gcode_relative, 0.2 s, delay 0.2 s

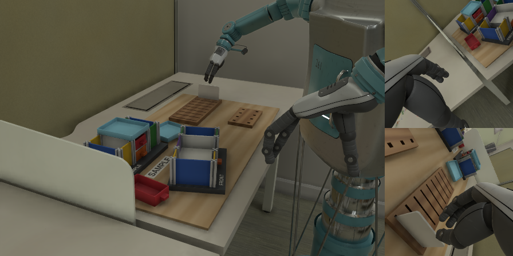R 323 -638 863, 32 -12 -94, 48 88 5, 12, tips 15 33 124, 24 60 125, 6 60 126. L 329 362 1021, 0 0 -100, -87 50 0, 96, tips 15 12 123, 21 -106 124, 4 -106 125. Base. Camera 561 808 1278, -11 -91 -40, -99 11 2

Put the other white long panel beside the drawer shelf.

T1 G91 G1 X0.0 Y0.0 Z0.0 A0.0 B0.0 C0.0 S12.4
